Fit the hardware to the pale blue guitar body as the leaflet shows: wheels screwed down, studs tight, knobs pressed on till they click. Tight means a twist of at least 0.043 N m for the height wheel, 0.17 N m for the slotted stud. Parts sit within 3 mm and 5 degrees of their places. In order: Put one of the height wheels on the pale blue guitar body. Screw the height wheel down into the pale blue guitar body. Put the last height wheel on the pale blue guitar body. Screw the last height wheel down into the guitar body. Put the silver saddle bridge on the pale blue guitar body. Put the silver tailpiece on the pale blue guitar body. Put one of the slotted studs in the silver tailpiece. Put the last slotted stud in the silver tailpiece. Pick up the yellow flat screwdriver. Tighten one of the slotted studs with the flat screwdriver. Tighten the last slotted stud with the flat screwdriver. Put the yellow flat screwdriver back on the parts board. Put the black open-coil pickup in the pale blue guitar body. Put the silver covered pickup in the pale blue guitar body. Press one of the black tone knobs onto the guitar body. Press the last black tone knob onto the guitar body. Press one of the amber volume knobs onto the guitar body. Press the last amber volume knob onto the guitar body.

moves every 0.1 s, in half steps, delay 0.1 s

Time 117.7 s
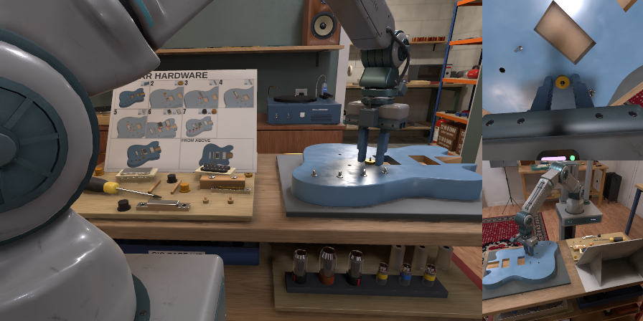C518 R574556400501600500575499434028e521459347

R505502503501380502500
R503502503501380502500
R502504501501378502500
R502504501498378501500
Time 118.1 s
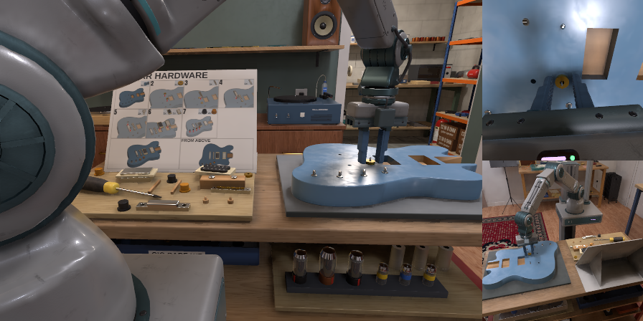C518 R574556400500600500600500505028e526459342

R504502501500378500500
R503502503501378502500
R502502501501380502500
R505504503500380500500
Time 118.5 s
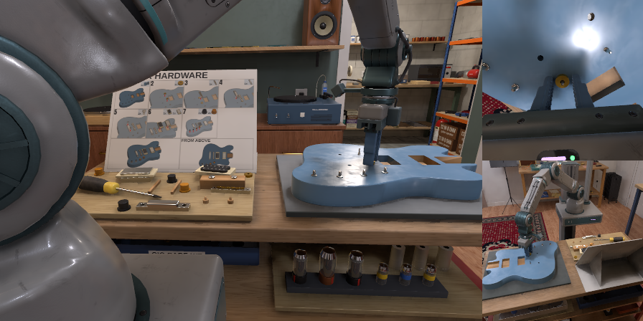C518 R574556400500600500550500587028e531460337

R504502501500378500500
R502502501501394502489
R503502503501476502500
R503504503500566500500
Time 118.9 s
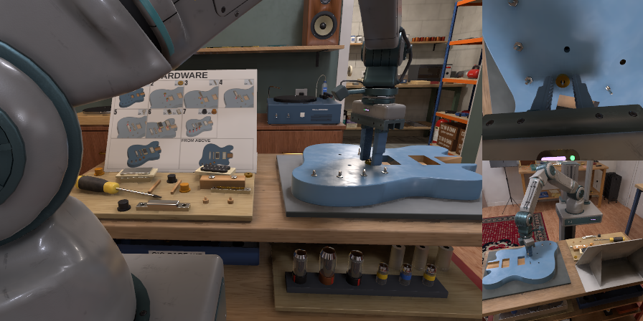C518 R574556400500600500468500595027e536462332

R505504503499614498500
R505504503500624500500
R505504503500622500500
R505504503499622498500
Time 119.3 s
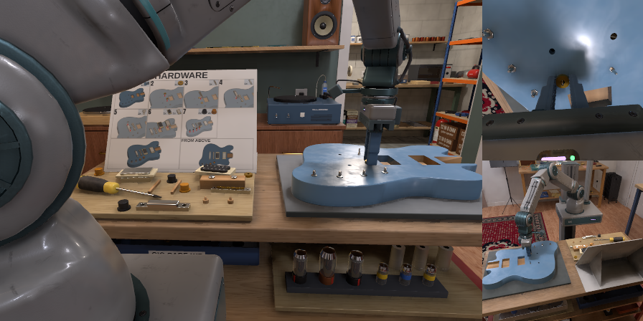C518 R574556400500600500532500595019e532460336

R505504503499622498500
R505504503499622498500
R505504503500622500500
R505504503500622500500
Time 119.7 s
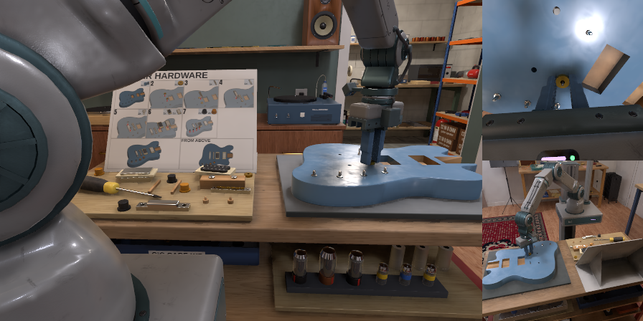C518 R574556400500600500593500535019e527459341

R505504503499622498500
R505504503499622498500
R505504503500622500500
R504504501500622500500
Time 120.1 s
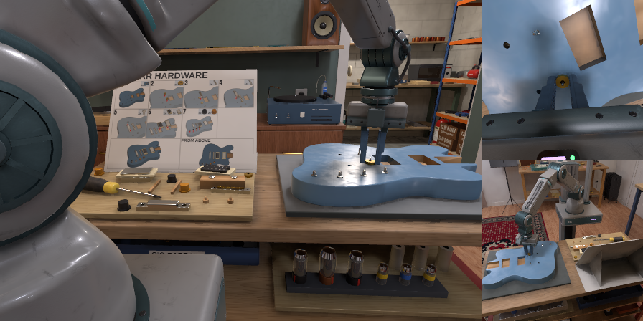C518 R574556400501600500586499450019e521459346

R504504501499622498500
R504504501499620498500
R504504501500620500500
R504504501500622500500
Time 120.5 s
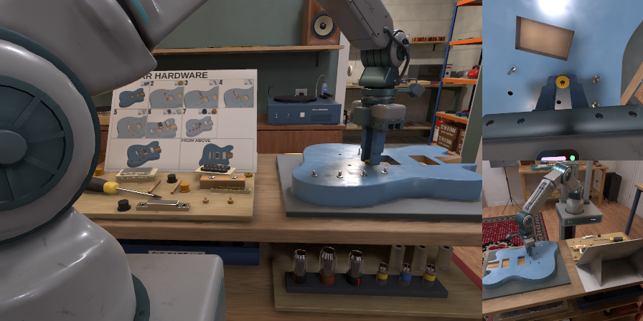C518 R574556400501600500516499401019e516460352

R504504501498622499500
R502504501498622499500
R502504501499622498500
R504504501500622500500
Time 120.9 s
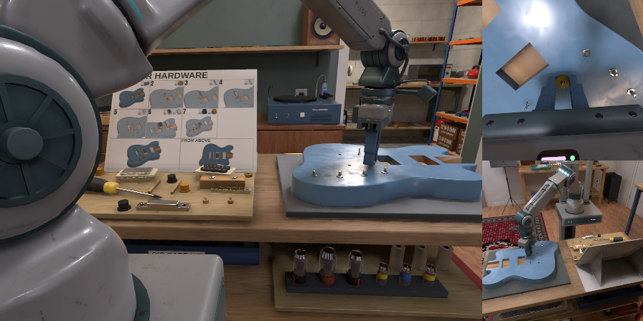C518 R574556400500600499433499425019e512463357

R504504501500622500500
R504504501499612498500
R505504503499572498500
hold
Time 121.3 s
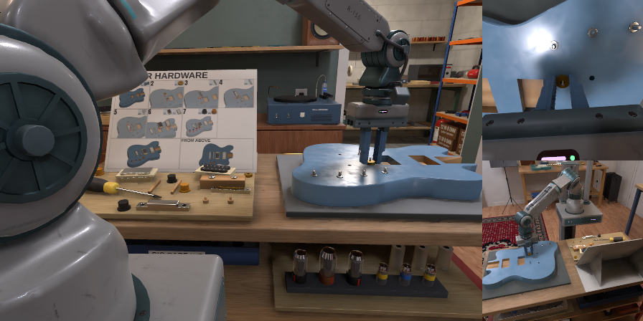C518 R574556400500600500400500502019e507466362

R505504503500504500500
hold
R505504503500492500509
R505504503500450500500
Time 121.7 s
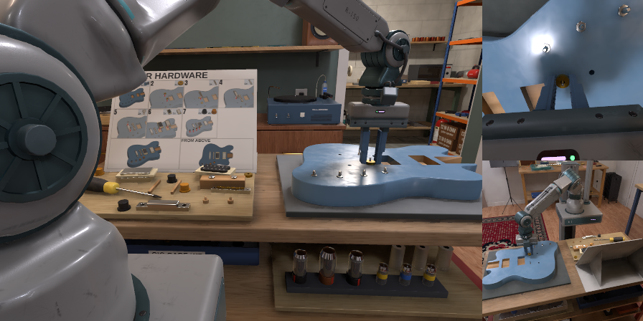C518 R574556400500600500401500515019e507466362

R502502501500406500500
R502502501500384500500
R502502501500378500500
R505502503500378500500
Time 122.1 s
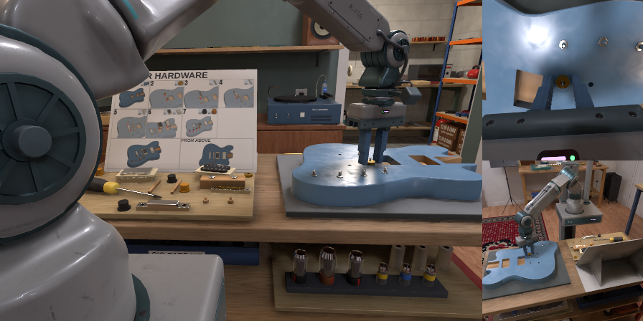C518 R574556400500600500408500460028e510464359

R505502503499378502500
R503502503498378501500
R502502501500378500500
R502502501501378502500
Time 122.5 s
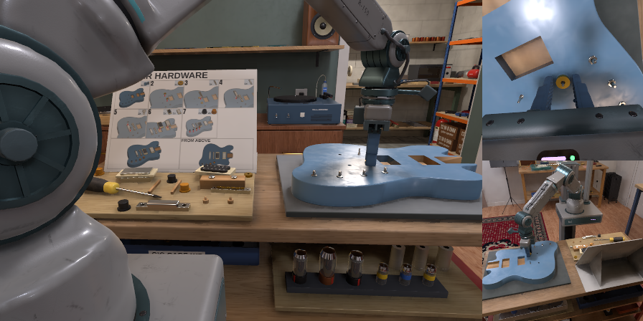C518 R574556400501600499474499404028e514461354

R504502501501380502500
R505504503501380502500
R502502501500378500500
R502502501500378500500
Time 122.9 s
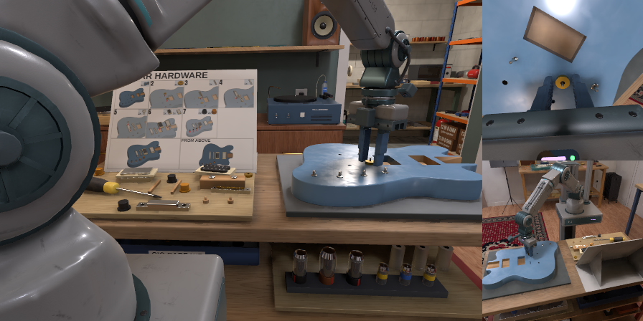C518 R574556400500600500558500418028e519459349

R502502501498378501500
R505502503498378501500
R505502503501378502500
R502502501501380502500
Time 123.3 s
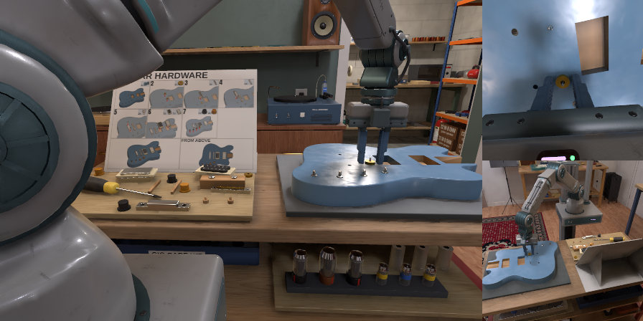C518 R574556400501600499600499494028e524459344

R502504501500380500500
R503504503500378500500
R505502503499378502500
R504502501499378502500
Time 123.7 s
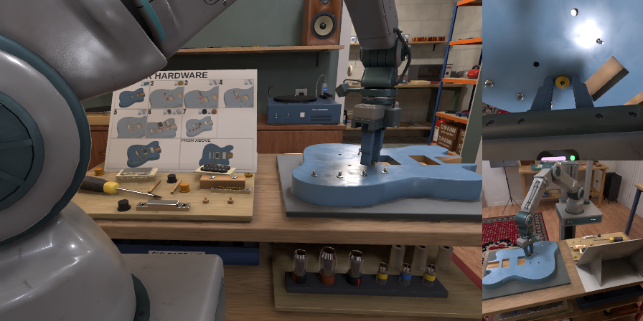C518 R574556400501600500568500573028e530460338

R502504501500378500500
R502504501500380500500
R503502503501396502489
R505502503501476502500
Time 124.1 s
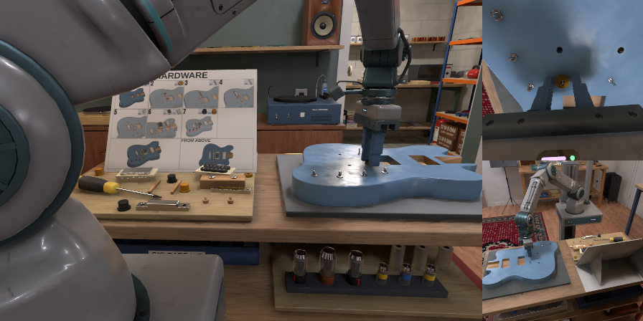C518 R574556400501600499486501599028e535462334

R503502503500566500500
R503502503499614498500
R503502503502622499500
R503502503502622499500
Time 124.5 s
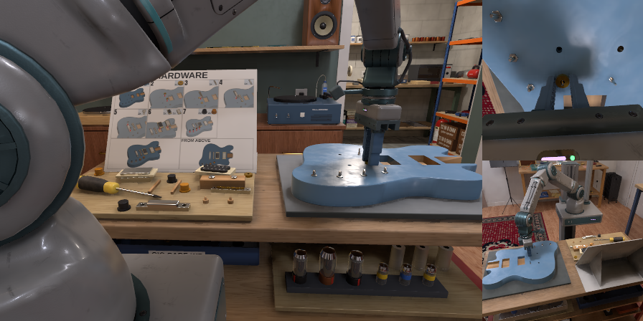C518 R574556400500600499510501600020e533461335

R505502503500622500500
R505504503498622499500
R505504503499622498500
R505504503499622498500
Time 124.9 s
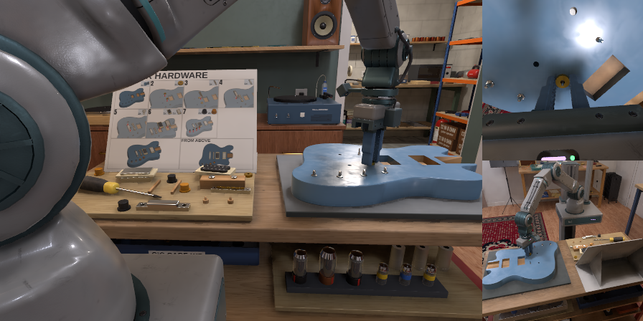C518 R574556400500600499584500555020e528460340

R505504503500622500500
R505504503500622500500
R505504503499622498500
R505504503499622498500
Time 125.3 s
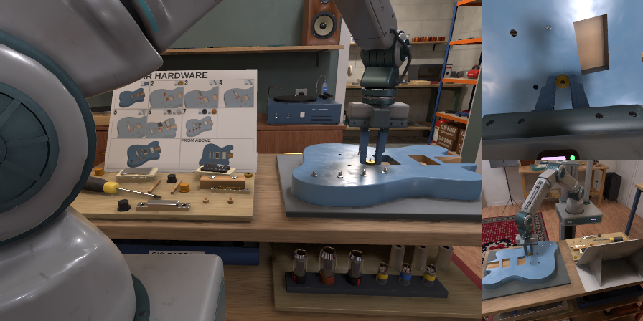C518 R574556400500600499595500470020e523459345

R505504503499622498500
R505504503499622498500
R505504503499620498500
R505504503500620500500
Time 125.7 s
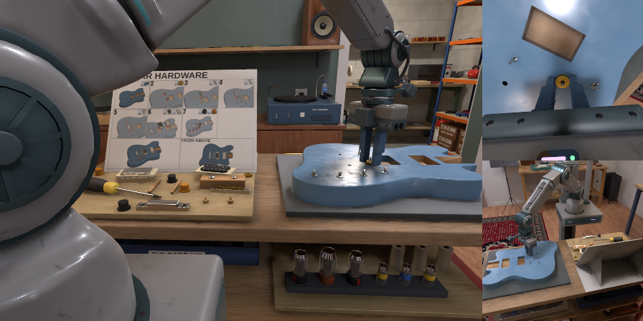C518 R574556400500600499536499407020e518460351

R505504503500622500500
R505504503499622498500
R504504501499622498500
R504504501499622498500
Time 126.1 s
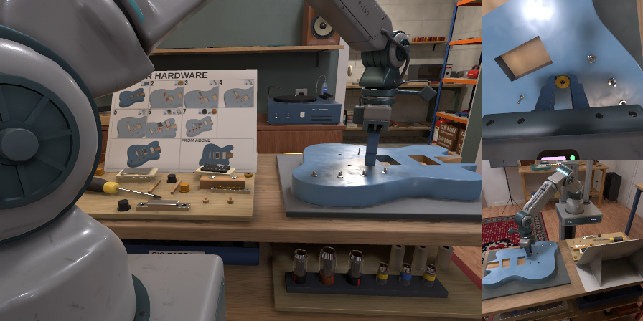C518 R574556400500600499451499413020e513462356

R504504501499622498500
R504504501499622498500
R505502503499614498500
R505502503500572500500
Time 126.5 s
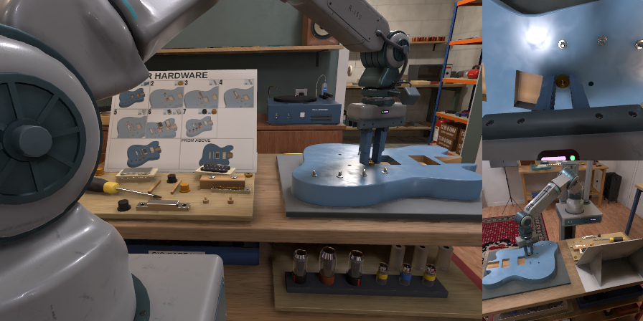C518 R574556400500600499401500483020e508465361

hold
R505502503500504500500
hold
hold
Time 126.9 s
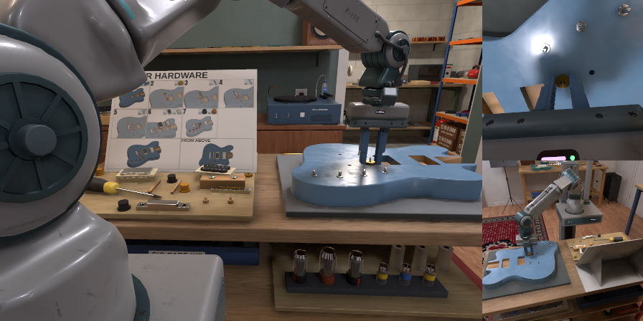C518 R574556400500600500401500515020e507466362

R504502501500450500515
R504502501500400500508
R502502501500378500500
R503502503500378500500
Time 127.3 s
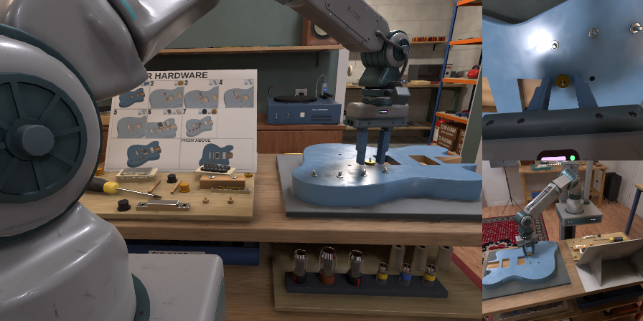C518 R574556400500600499402500481028e509465360

R503502503500378500500
R505502503501378502500
R502502501501378502500
R502504501500378500500
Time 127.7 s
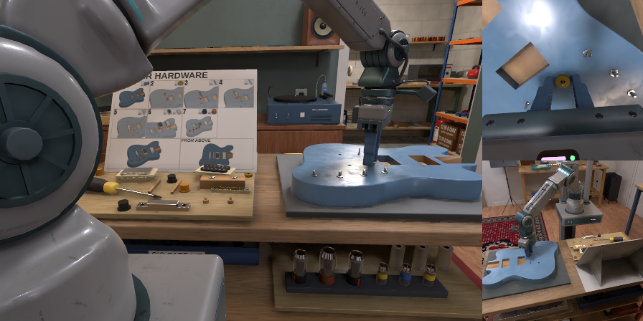C518 R574556400500600499453500412028e513462355

R502502501498378501500
R505502503498378501500
R505502503501378502500
R502502501501380502500
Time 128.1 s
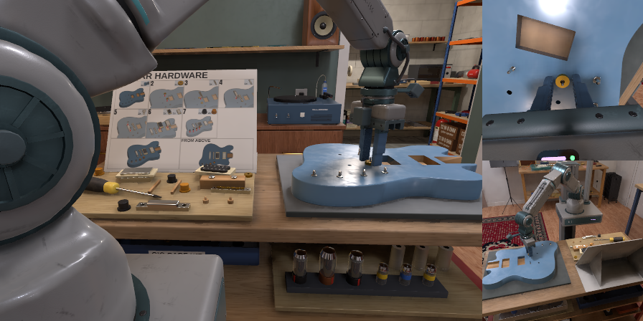C518 R574556400501600499539499408028e518460350

R502502501501380502500
R503504503500378500500
R505504503500378500500
R504502501498378501500
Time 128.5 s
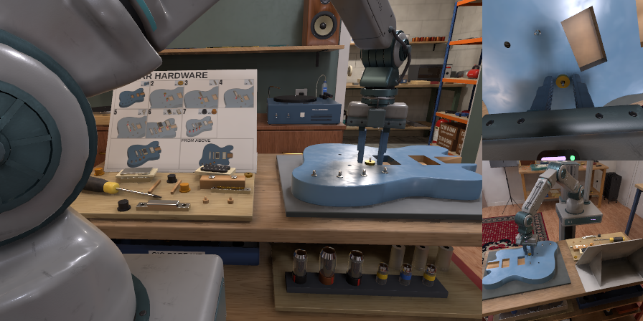C518 R574556400501600500596499472028e523459345

R502502501499378502500
R503502503501378502500
R502502501501378502500
R504502501500378500500
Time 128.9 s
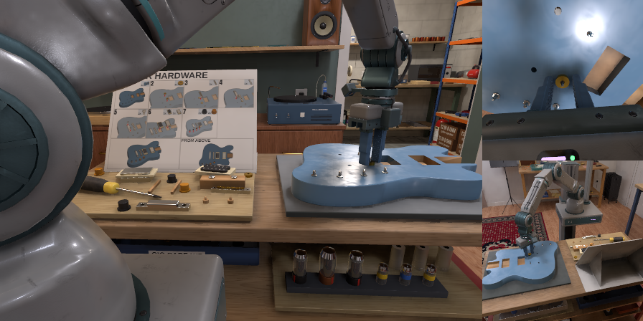C518 R574556400500600500582500557028e528460340

R505504503500380500500
R503504503501380502500
R502502501501378502500
R504502501500386500500
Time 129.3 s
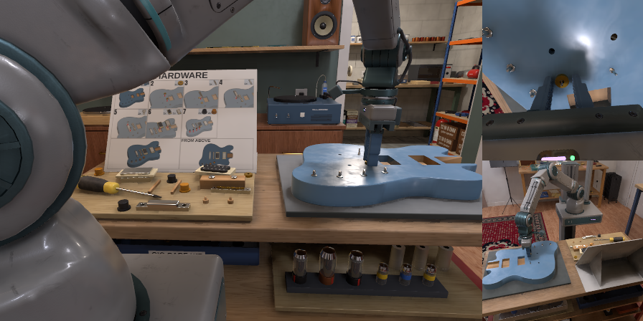C518 R574556400500600500508500600028e534461335

R504502501500428500500
R503504503500472500500
R503502503
hold
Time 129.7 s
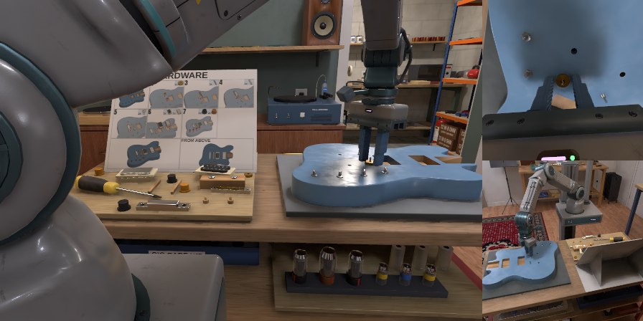C518 R574556400501600499455501589028e537463332

R502502501501510502486
R502504501500548500500
R503504503500590500500
R503504503500612500500
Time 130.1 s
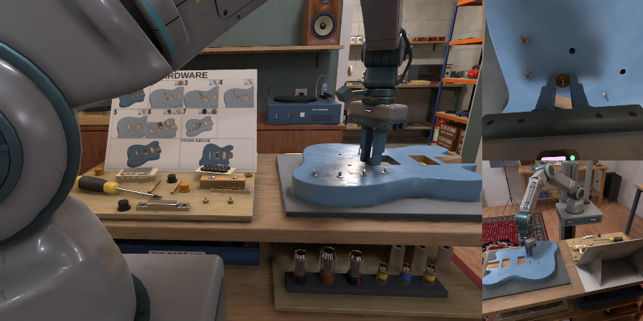C518 R574556400500600500468500595020e536462333

R503504503500616500500
R503504503500616500500
R503504503499616498500
R505504503499618498500
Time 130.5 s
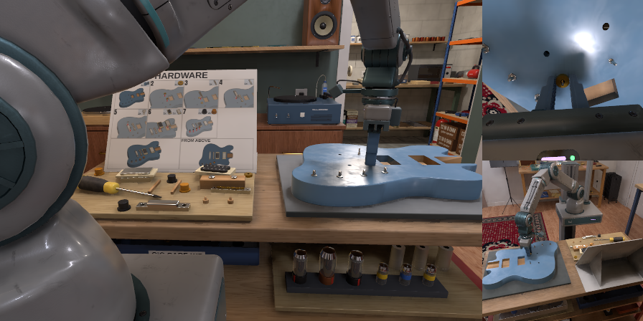C518 R574556400500600500548500588020e531460337

R505504503500618500500
R505504503500616500500
R505504503500616500500
R505504503499616498500
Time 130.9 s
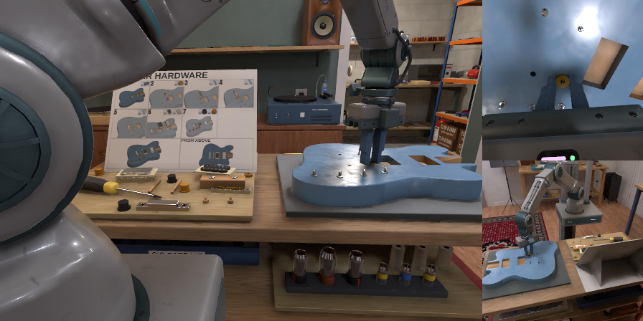C518 R574556400500600500598500522020e526459342

R505504503499616498500
R504504501500616500500
R502504501500616500500
R502504501500616500500
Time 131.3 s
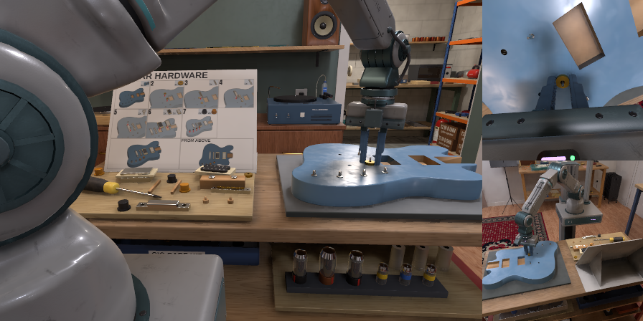C518 R574556400500600500581500441019e521459347

R502504501500618500500
R502504501500618500500
R502502501498616499500
R502502501498616501500
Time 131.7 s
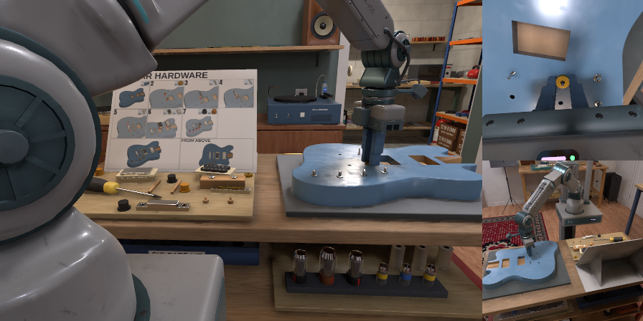C518 R574556400500600500508500400019e516460352

R502502501500616500500
R503502503499616498500
R503502503499616498500
R503502503500616500500
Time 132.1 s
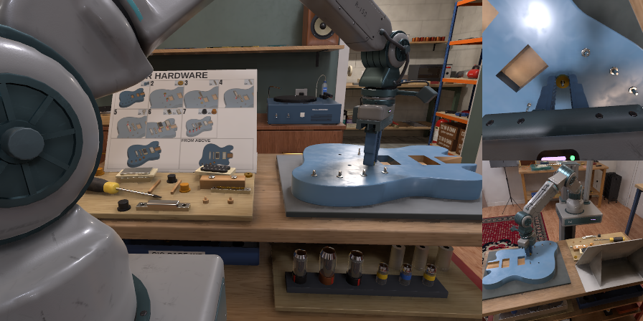C518 R574556400500600499431499428019e512463357

R505502503500616500500
R504502501499618498500
R504504501499618498500
R504504501499618498500
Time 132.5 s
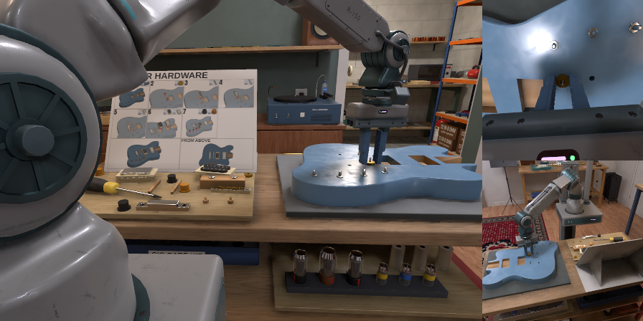C518 R574556400500600499400500504021e507466362

R505504503500610500500
R505504503500570500500
hold
R502504501500504500500
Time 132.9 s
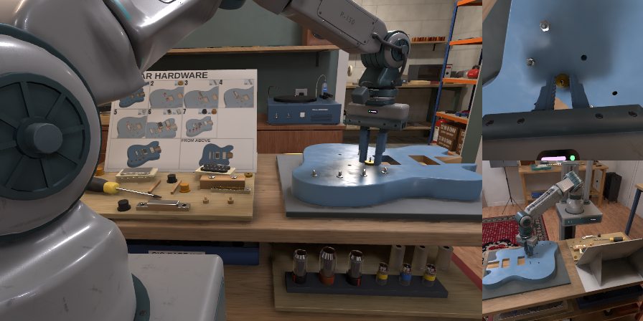C518 R574556400500600500427500568020e504469365

hold
R502504501500500500515
R502504501498500501508
hold
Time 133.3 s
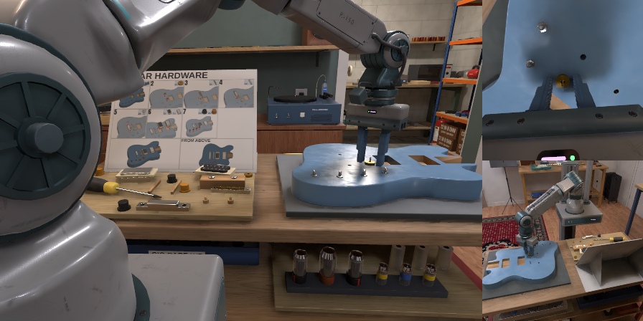C518 R574556400500600500428500570033e504469365

hold
hold
hold
R503482503
R501462502502496499504
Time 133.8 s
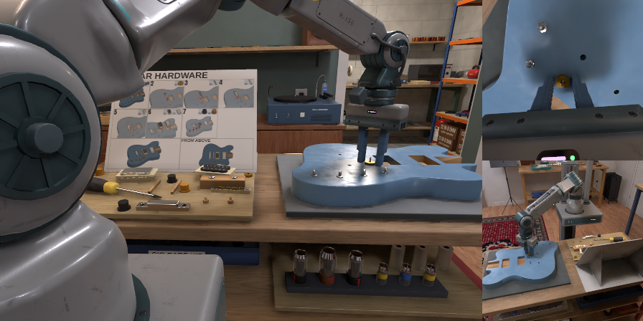C518 R574556400500600499428501570028e504469365

R489456505504478499500
R475466509503456497500
R464478514508442492500
R461486515513438488500
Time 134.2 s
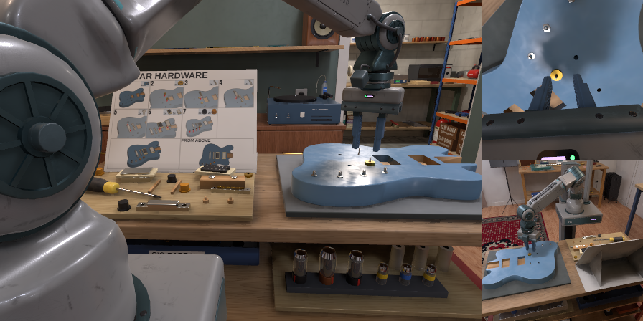C518 R570547401502600502415501553032e501463363

R461490515516438483500
R461492517517440479500
R461494517518440476500
R461496517517440472500
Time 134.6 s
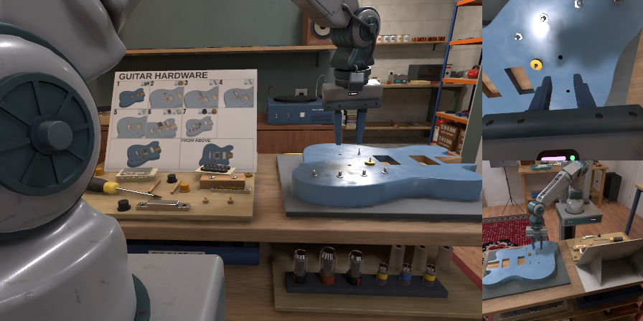C518 R561545404511598517401509511032e493450356

R463498515513442472500
R459498516508442471500
R456500514503440472500
R456502512496440472500
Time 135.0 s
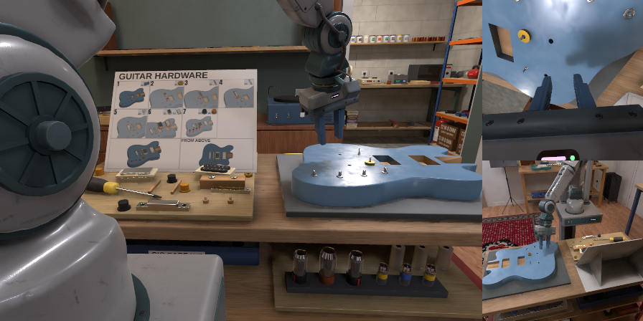C518 R551544407521592532409530471032e489439346

R454502513491438474500
R452504513487438477500
R453504511485440477500
R455506510483440478500
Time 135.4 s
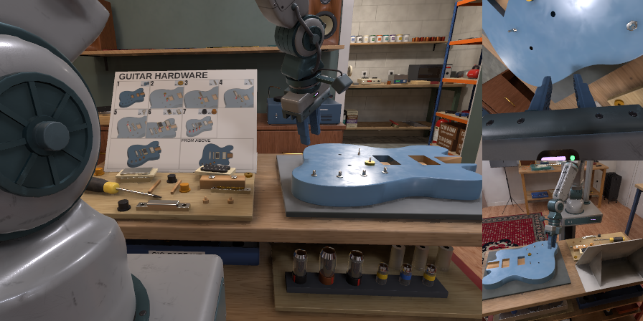C518 R541544410522591536438542434032e487435341

R453504511483440478500
R453506509483440478500
R453506509482438480500
R453508509479440483500
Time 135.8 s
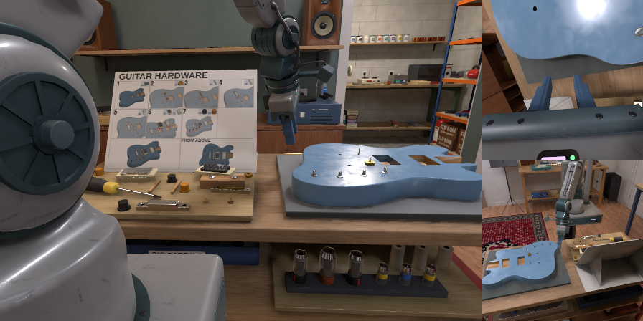C518 R530544412522591535481540410032e484433339

R454512507474440489500
R454514507469440494500
R455514504468442498500
R455516504467442501500
